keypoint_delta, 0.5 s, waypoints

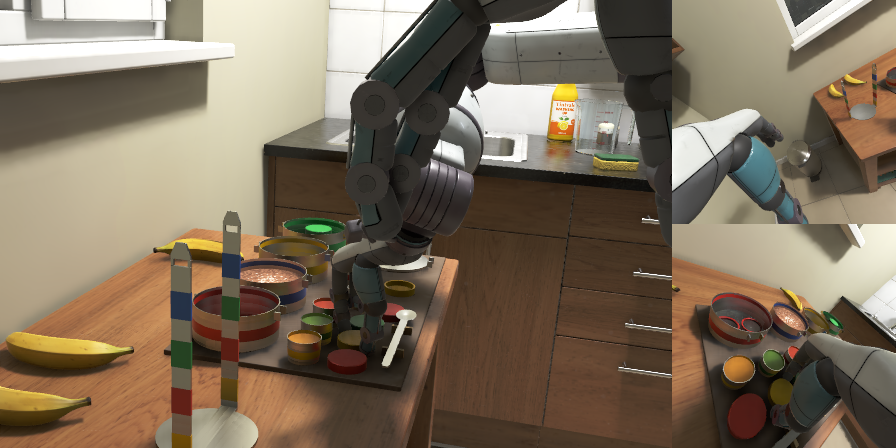R 50 418 969, 0 100 1, -44 -1 90, 26, tips 22 27 153, 22 93 155, 9 54 87. L 99 83 355, 0 100 0, 99 0 -10, 119, tips 22 14 152, 30 -130 154, 6 -130 154. Base. Camera 447, 1 26 96, 100 -5 0

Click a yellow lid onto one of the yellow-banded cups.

R501493501493500511506500485t501513497i502482497m500500493 L500500500
